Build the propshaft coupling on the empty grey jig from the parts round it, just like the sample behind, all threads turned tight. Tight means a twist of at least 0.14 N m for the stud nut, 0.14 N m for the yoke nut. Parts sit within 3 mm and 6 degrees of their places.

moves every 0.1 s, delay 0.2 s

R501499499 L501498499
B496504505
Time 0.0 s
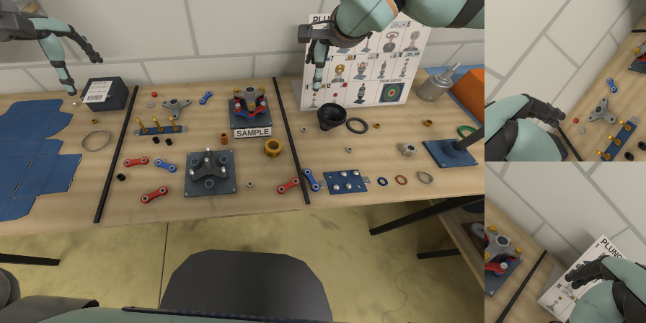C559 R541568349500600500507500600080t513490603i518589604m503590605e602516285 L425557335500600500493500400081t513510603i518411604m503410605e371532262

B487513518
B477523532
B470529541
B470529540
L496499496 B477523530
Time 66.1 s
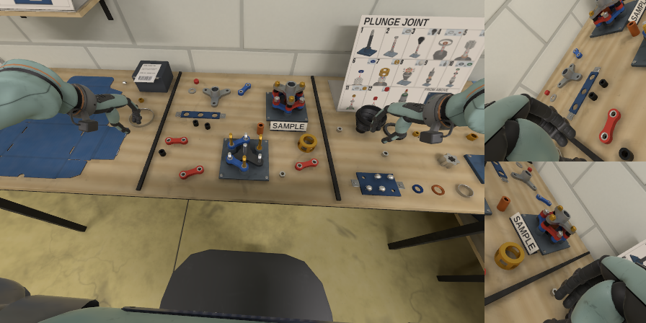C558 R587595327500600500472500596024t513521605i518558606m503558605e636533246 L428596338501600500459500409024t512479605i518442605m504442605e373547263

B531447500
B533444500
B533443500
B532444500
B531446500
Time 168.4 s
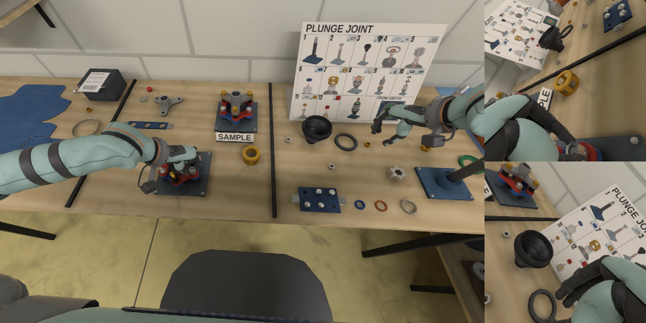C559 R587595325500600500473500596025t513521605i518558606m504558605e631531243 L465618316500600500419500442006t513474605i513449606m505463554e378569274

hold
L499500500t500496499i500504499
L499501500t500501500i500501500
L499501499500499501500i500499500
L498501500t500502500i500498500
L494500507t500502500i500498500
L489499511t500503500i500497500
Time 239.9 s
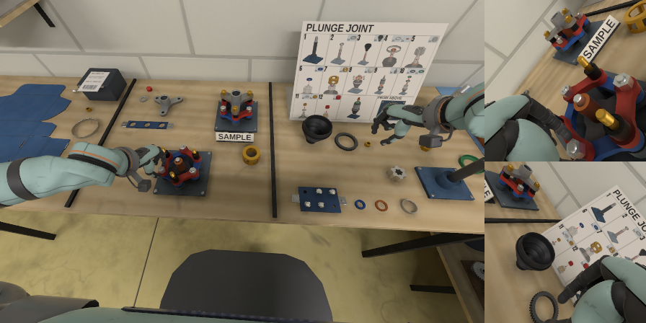C559 R585595325500600500472500596012t512522605i513557605m506536562e631528244 L442618317500600500476500403015t513480604i513441605m505464562e370561262

Li500506500
R499499499 L500499499500502500500t499496500i500506500
L500499499499508500500i500506500
L499499499500514500500t500497500i500503499
L499499499500518500500t500501500i500503499
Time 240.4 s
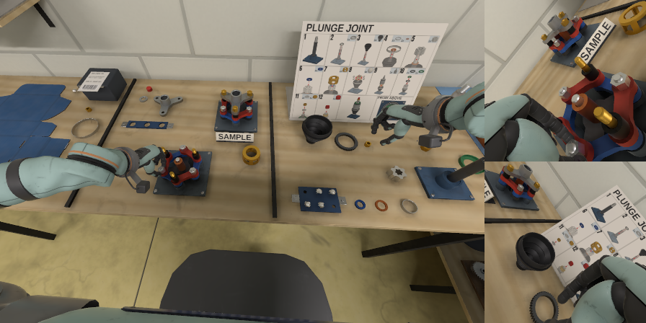C559 R585595325500600500472500596012t512522605i513557605m506536562e631528244 L442619317500600500468500405007t513475604i513447606m505464562e369560262

R500498499 L500499499500517500500t501487496i503516494m500500499
L500499499500510499500t503474489i506528487m501500497
L500499499500504499500t504466482i508535479
L500499498500501500500m500500497
Lm500500497
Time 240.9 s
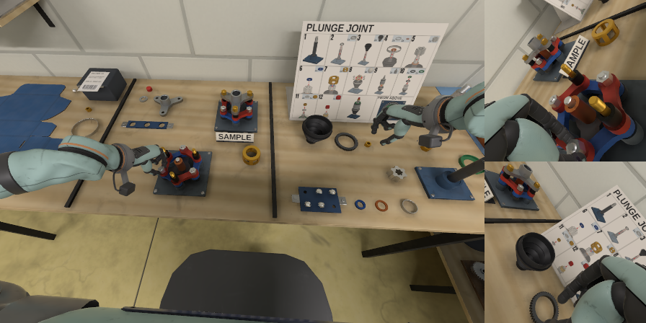C559 R585595325500600500472500596012t512522605i513557605m506536562e631528244 L442619317501600500448501415004t514473604i513450605m506463560e368555260

L501499499500501500500t502468483
L501499499500505500500i508534479m500500497
L501499499500508500500
L501499499500506500500
Lm500500498
hold
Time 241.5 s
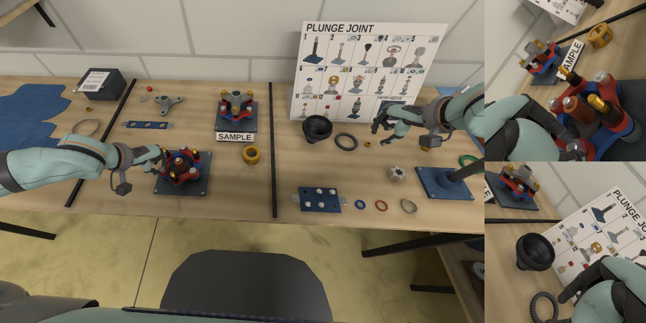C559 R585595325500600500472500596012t512522605i513557605m506536562e631528244 L442619318501600501442501419004t515473604i513450605m505463556e369553260

hold
L501499498500507500500m500500498
L501499498500513500500
L501499498500510500500
hold
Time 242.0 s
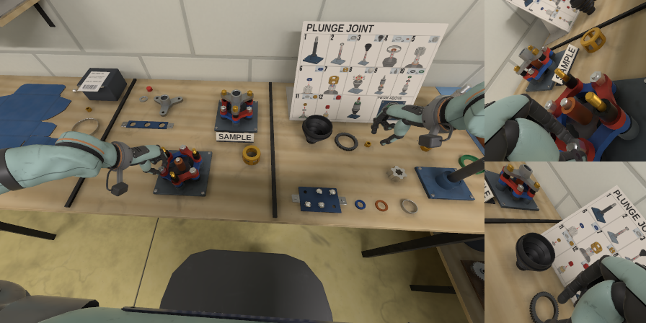C559 R585595325500600500472500596012t512522605i513557605m506536562e631528244 L442619317501600501434501425004t516473604i513450605m506463554e368552260

hold
L501499498
L501499498499501501500t499468483m500499499
L501499498500506501500
L501499499500510500500
L501498499500508500500
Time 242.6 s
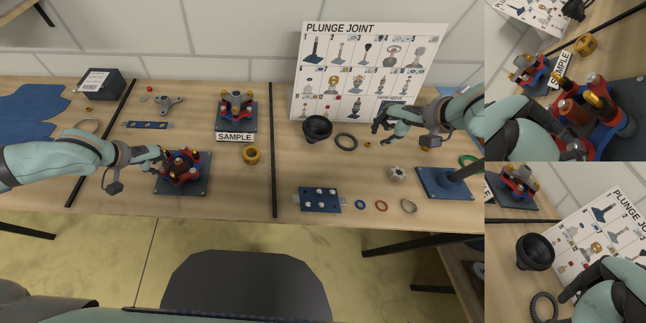C559 R585595325500600500472500596012t512522605i513557605m506536562e631528244 L442619317500600500430500428004t516473604i513450605m506463553e369551261

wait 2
Lt498474489i506528486
Lt499491497i502510497
Lt500501500i500499500
Lt500501500i500499500
Lt500501500i500498500
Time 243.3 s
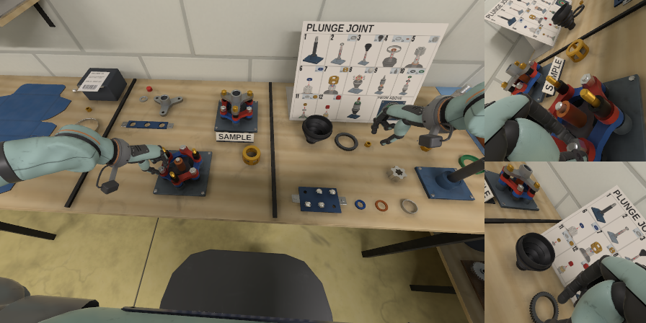C559 R585595325500600500472500596012t512522605i513557605m506536562e631528244 L442619318500600501424501435006t516474604i513449606m506462552e369550261

Lt500501500i500498500
L500499499t500505499i500495499m500500501
Lt498506500i500494500m500500502
Lt497504500i500495500m500501505
Lm500500505
Lm500500505
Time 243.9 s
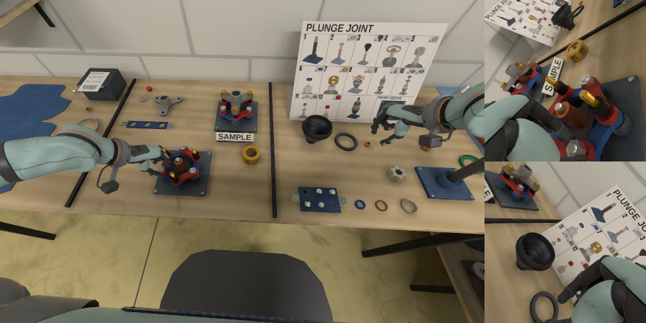C559 R585595325500600500472500596012t512522605i513557605m506536562e631528244 L442619318500600501424501435015t515480604i513442605m506462554e369550261

Lm500500505
Lm500501503
L500499499500502500500m500501503
L500499499500504500500
L500499499500505500500
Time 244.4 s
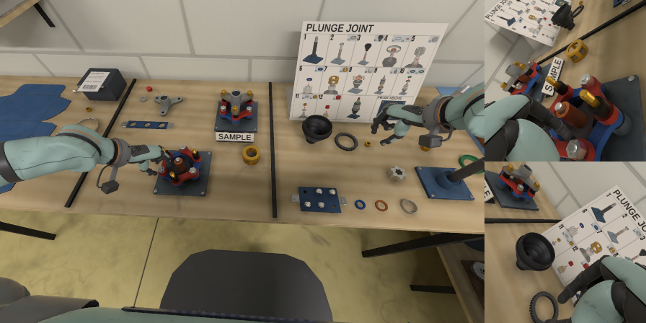C559 R585595325500600500472500596012t512522605i513557605m506536562e631528244 L442619318500600501424500435016t513481604i513441606m506463561e369550262

L500498499500506500500
hold
hold
L500499499
hold
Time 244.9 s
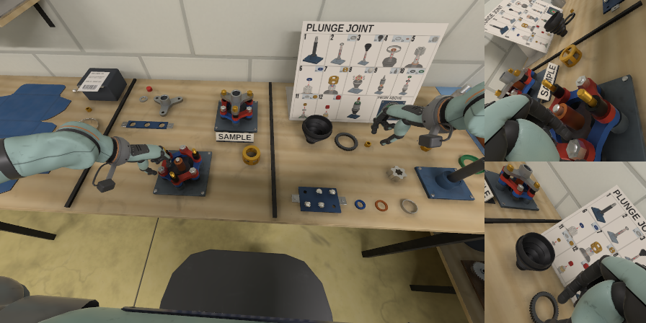C559 R585595325500600500472500596012t512522605i513557605m506536562e631528244 L442619318500600500419500441016t513481604i513441606m506464562e369550262

hold
L500499499500496500500
L500499498500490500500
L500499498500484500500
L499499498500480500500
L500499498500479500500
L500499499500480500500
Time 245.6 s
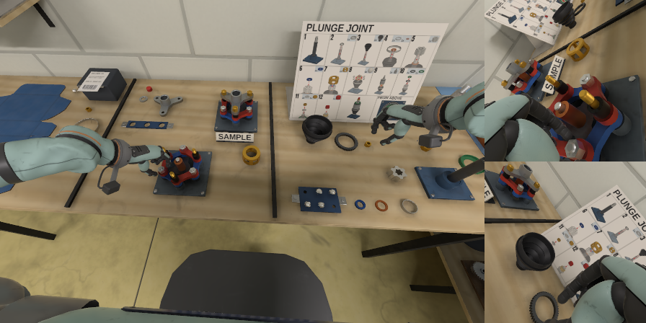C559 R585595325500600500472500596012t512522605i513557605m506536562e631528244 L442619317500600500431500428016t513481604i513441606m506464562e368551261

L500499499500484500500
L500499499500490500500
L500499499500495500500
L499499499
hold
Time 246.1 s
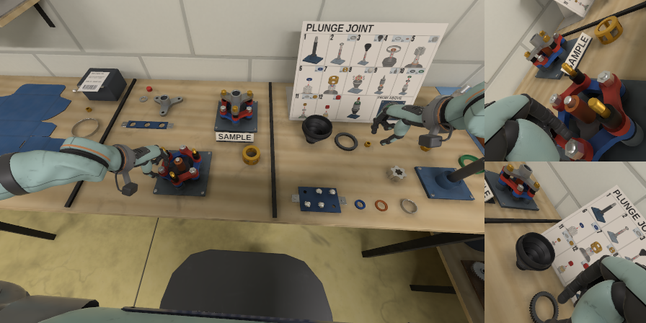C559 R585595325500600500472500596012t512522605i513557605m506536562e630528244 L442619317500600500454500411016t513481604i513441606m506464562e369556261

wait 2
Li499501499
Lt500496501i500506500
Lt500496500i500505500
Lt499495500
Lt499495500i500506500
Li500506500
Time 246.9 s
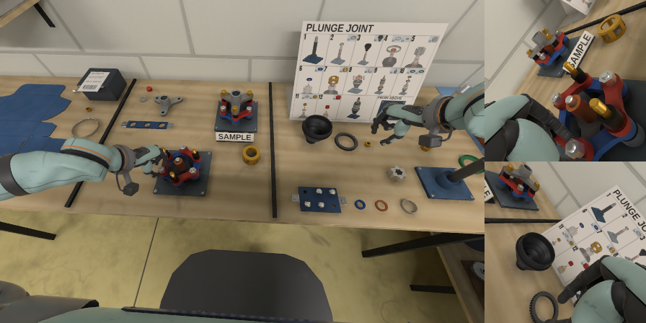C559 R585595325500600500472500596012t512522605i513557605m506536562e630528244 L442619317500600500454500411012t513478605i513444606m506464562e369556261

Lt500496500i501506500
Lt500495500i501508500
Lt501493498i502509497
Lt502480492i504522490m500500498
Lt504468484i507533481m500500497
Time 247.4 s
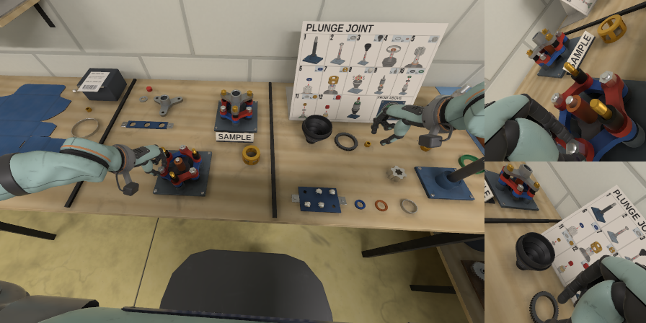C559 R585595325500600500472500596012t512522605i513557605m506536562e630528244 L442619317500600500454500411006t513474605i513448607m506464562e369555261

Lt505465481i508535478
Lm500500497
Lm500500497
hold
Lm500500497
L500500498500503500500
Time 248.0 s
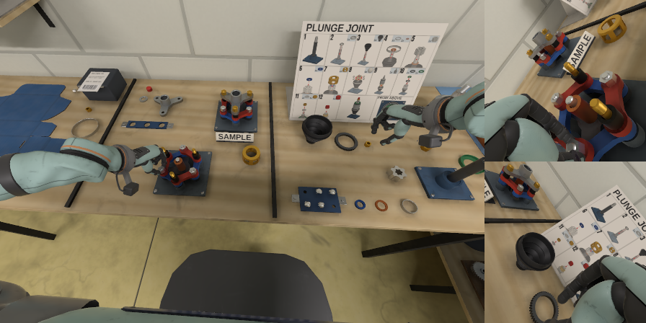C559 R585595325500600500472500596012t512522605i513557605m506536562e630528244 L442619317500600500454500411003t513472604i513449606m506464557e369556261

L501500498500510500500
L501500497499515500500m500500498
L502500497499516500500
L502500497500513500500
Lt502466481m500499499
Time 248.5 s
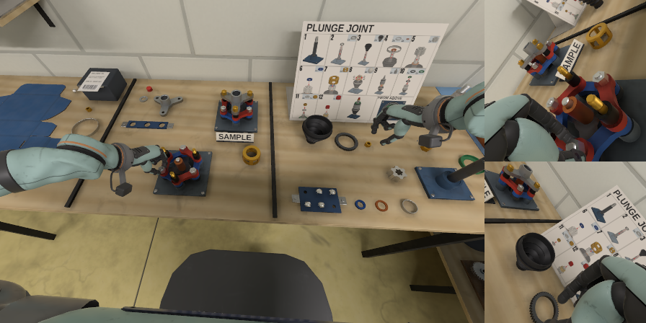C559 R585595325500600500472500596012t512522605i513557605m506536562e631528244 L442619317500600500439500421003t515472604i513449605m506463554e369552260

L503500496499502500500
hold
hold
L504499496500504500500
L504499495500506500500
